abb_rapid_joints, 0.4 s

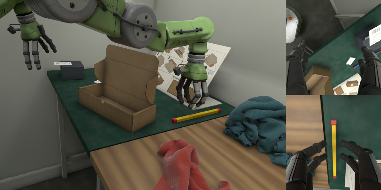R joints 17 33 28 34 137 117 63, 608 -379 74, -4 -6 -100, 50 86 -7, 30, tips 19 -23 146, 18 23 147, -18 23 146, -18 -23 146. L joints 6 -36 64 92 50 -130 -114, 450 224 152, 30 -3 -95, 87 42 27, 126, tips 18 74 147, 18 -74 147, -18 -74 147, -18 74 147. Torso joints 747. Base. Camera -101 -540 371, 83 42 -38, 48 -87 9
T_ROB_R: MoveAbsJ [17.3,32.5,27.7,34.0,137.0,116.8,63.4], vmax, fine, tool0;
T_ROB_R: g_MoveTo 30.0;
T_ROB_R: Set_thumb [18.5,-22.9,146.4];
T_ROB_R: Set_index [18.4,23.1,146.6];
T_ROB_R: Set_middle [-18.4,23.3,146.5];
T_ROB_R: Set_ring [-18.4,-23.4,146.3];
T_ROB_L: MoveAbsJ [6.4,-35.6,64.1,92.5,50.5,-130.0,-113.7], vmax, fine, tool0;
T_ROB_L: g_MoveTo 126.1;
T_ROB_L: Set_thumb [18.2,74.1,146.9];
T_ROB_L: Set_index [18.4,-74.0,146.9];
T_ROB_L: Set_middle [-18.4,-73.6,146.7];
T_ROB_L: Set_ring [-18.4,74.0,146.6];
Set_torso [747.4];
Set_base [0.0,0.0,0.0];

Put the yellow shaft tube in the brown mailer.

T_ROB_R: MoveAbsJ [17.5,36.6,17.7,32.1,142.8,105.6,69.4], vmax, fine, tool0;
T_ROB_R: g_MoveTo 29.9;
T_ROB_R: Set_thumb [18.5,-23.3,146.5];
T_ROB_R: Set_index [18.4,23.9,146.7];
T_ROB_R: Set_middle [-18.4,23.2,146.5];
T_ROB_R: Set_ring [-18.4,-23.3,146.3];
T_ROB_L: MoveAbsJ [6.5,-35.7,64.1,92.5,50.5,-130.0,-113.7], vmax, fine, tool0;
T_ROB_L: Set_thumb [18.3,73.7,147.0];
T_ROB_L: Set_middle [-18.4,-74.1,147.2];
T_ROB_L: Set_ring [-18.4,73.6,147.0];
Set_base [0.0,-0.1,0.0];
